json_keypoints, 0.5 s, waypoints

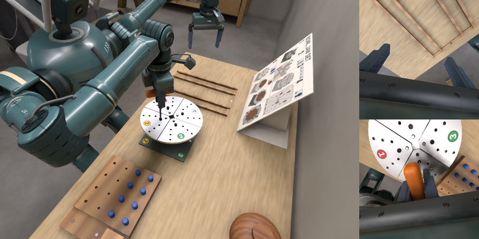R 371 -29 189, 1 0 -100, 71 -71 0, 17. L 380 349 203, 0 1 -100, -84 -54 -1, 106. Base. Camera 592 -429 617, -24 62 -75, 91 41 5
{"right": {"points": [370.6, -28.9, 309.3, 358.1, -15.4, 189.2, 384.3, -41.7, 189.3]}, "left": {"points": [380.1, 347.6, 323.3, 327.1, 314.8, 202.8, 433.6, 382.5, 203.7]}, "base": [0.0, 0.0, 0.000]}

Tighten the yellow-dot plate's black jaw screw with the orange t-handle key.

{"right": {"points": [371.7, -29.8, 308.2, 374.3, -20.3, 188.2, 369.1, -39.6, 188.2]}, "left": {"points": [380.0, 347.4, 323.2, 327.1, 314.5, 202.8, 433.6, 382.3, 203.6]}}
